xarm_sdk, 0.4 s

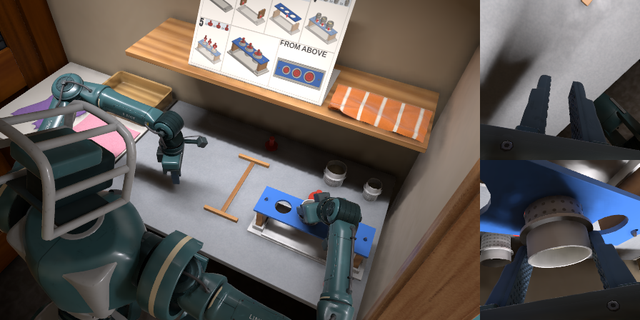R 432 -403 146, 48 41 -77, -64 77 1, 57. L 361 1 135, 0 0 -100, -90 -43 0, 20. Base. Camera -222 -481 1012, 62 29 -73, 45 -89 3
right.set_servo_cartesian([431.6, -402.5, 146.4, 179.6, 39.4, -140.3])
right.set_gripper_position(441)
left.set_servo_cartesian([360.7, 1.4, 135.3, 179.8, 0.2, -64.4])
left.set_gripper_position(156)
base.move(0.0, 0.0, 0.0)

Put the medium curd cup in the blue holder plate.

right.set_servo_cartesian([431.0, -402.3, 136.2, 179.7, 39.4, -140.2])
right.set_gripper_position(364)
left.set_servo_cartesian([360.6, 1.5, 135.3, 179.8, 0.2, -64.4])
base.move(0.0, 0.1, 0.0)
